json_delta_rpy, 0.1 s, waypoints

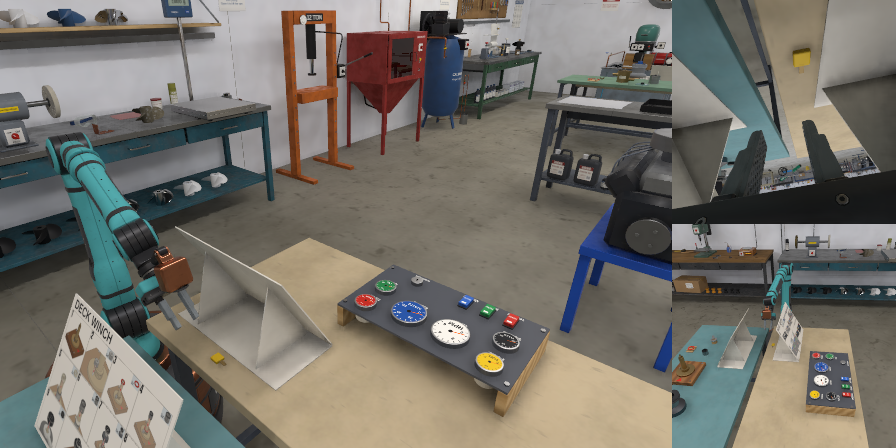R 631 -59 969, 70 2 -71, -3 100 0, 36. Base. Camera 1422 -435 1603, -59 68 -44, 76 65 -1

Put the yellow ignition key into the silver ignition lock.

{"arm": {"position": {"x": 29.5, "y": 23.8, "z": -64.8}, "rotation": {"roll": 0.0, "pitch": 0.5, "yaw": -1.2}}, "base": {"forward": 0.2, "left": -0.3, "turn_left": 0.0}}
